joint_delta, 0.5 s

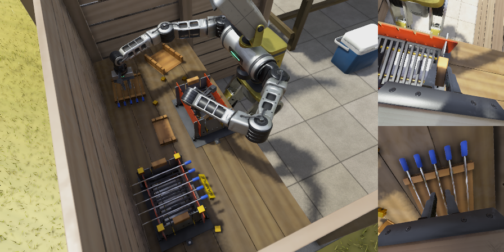R joints 89 26 -98 37 -84 84 -69, 611 -303 53, 0 0 -100, 98 -17 0, 22. L joints 101 42 -97 106 -53 104 64, 316 164 163, -53 3 -85, 6 100 0, 21. Torso joints 326. Base. Camera 688 748 1096, -22 -51 -83, -90 44 -4

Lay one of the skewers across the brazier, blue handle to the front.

R468492500471498472480500 L502499501499500501500480 B500500500
